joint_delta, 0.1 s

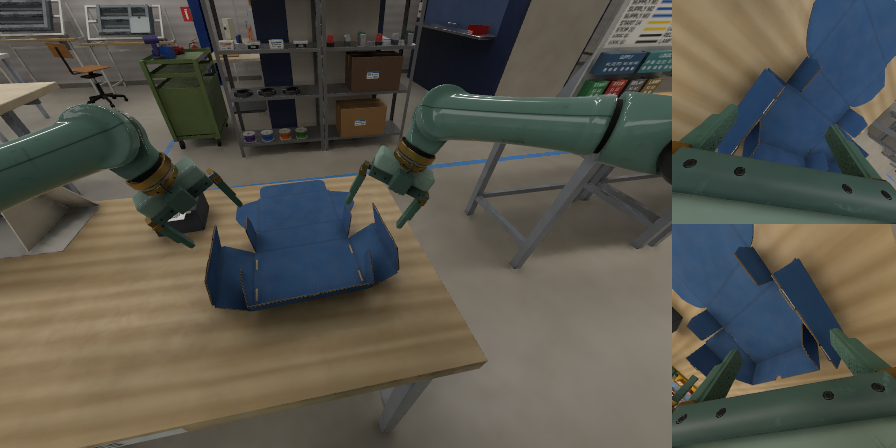R joints 112 43 -107 90 136 -75 -97, 554 -174 1008, 7 39 -92, -36 -85 -38, 110. L joints 97 40 -84 88 120 -87 -77, 581 158 1008, 17 -33 -93, 46 -80 38, 110. Torso joints 304. Base. Head -11 42. Camera 162 -15 1346, 73 -14 -67, -18 -98 0

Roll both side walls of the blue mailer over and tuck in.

R548452446529503528729500 L547442444464478489722500 B500500500 E500500
